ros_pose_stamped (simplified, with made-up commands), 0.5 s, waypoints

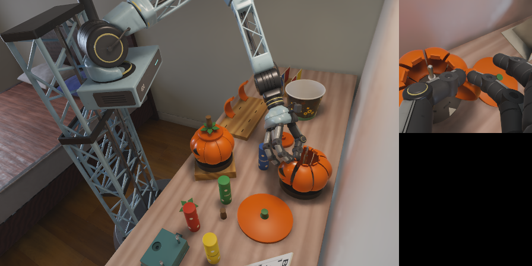R 679 -167 172, 26 -74 -62, -86 -47 21, 0, tips 0 -11 175, 30 51 178, 0 12 175, -30 50 178. Base. Camera 510 -794 818, -17 75 -64, 99 10 -14
pose: {position: {x: 0.6789, y: -0.1668, z: 0.1723}, orientation: {x: 0.797, y: -0.417, z: 0.319, w: 0.300}}
gripper: {position: 0.0000}
thumb: {thumb_x: 0.0000, thumb_y: -0.0110, thumb_z: 0.1748}
index: {index_x: 0.0303, index_y: 0.0506, index_z: 0.1783}
middle: {middle_x: 0.0000, middle_y: 0.0122, middle_z: 0.1751}
ring: {ring_x: -0.0303, ring_y: 0.0503, ring_z: 0.1782}
base: {forward: 0.0000, left: 0.0000, turn_left: 0.000}

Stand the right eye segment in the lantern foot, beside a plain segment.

pose: {position: {x: 0.6865, y: -0.1619, z: 0.1683}, orientation: {x: 0.797, y: -0.417, z: 0.316, w: 0.303}}
thumb: {thumb_x: 0.0000, thumb_y: -0.0037, thumb_z: 0.1716}
index: {index_x: 0.0303, index_y: 0.0514, index_z: 0.1788}
middle: {middle_x: 0.0000, middle_y: 0.0035, middle_z: 0.1720}
ring: {ring_x: -0.0303, ring_y: 0.0501, ring_z: 0.1783}
base: {forward: 0.0001, left: 0.0000, turn_left: 0.001}
